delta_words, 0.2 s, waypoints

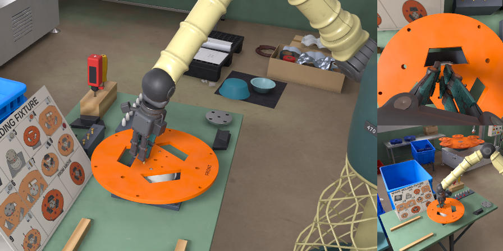R -71 787 1163, -18 98 11, 54 0 84, 10. Base. Camera 911, 4 51 86, 100 -9 0

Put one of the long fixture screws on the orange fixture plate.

R down 6 near 1 tipaway 0 close 10 B500500500
